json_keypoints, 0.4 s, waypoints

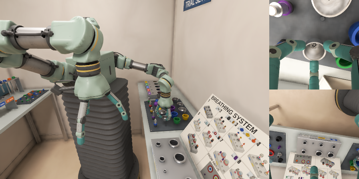R 330 -464 336, 0 0 -100, 0 100 0, 142, tips 0 -82 147, 71 41 147, -71 41 147. L 479 26 53, 0 0 -100, 39 92 0, 36, tips 0 27 146, 22 -12 146, -23 -13 146. Base. Camera 558 -761 583, -31 87 -39, 95 31 -5
{"right": {"points": [330.5, -464.0, 456.0, 330.2, -544.7, 335.7, 330.2, -382.6, 336.2], "thumb": [0.0, -81.8, 146.7], "index": [70.7, 40.8, 146.7], "middle": [-70.7, 40.8, 146.7]}, "left": {"points": [479.1, 25.2, 172.8, 490.2, 51.6, 52.9, 468.2, 0.0, 52.6], "thumb": [0.0, 26.7, 145.8], "index": [22.3, -12.2, 145.8], "middle": [-22.7, -12.9, 145.9]}, "base": [0.0, 0.0, 0.000]}

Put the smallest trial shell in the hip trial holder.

{"right": {"points": [330.5, -463.5, 456.0, 330.2, -544.3, 335.9, 330.2, -382.2, 336.2]}, "left": {"points": [456.0, 108.4, 204.1, 462.9, 128.4, 84.2, 449.4, 89.1, 84.0], "thumb": [0.0, 15.9, 141.5], "index": [7.0, -4.0, 138.6], "middle": [-7.5, -4.1, 138.6]}, "base": [0.0, -0.2, 0.000]}
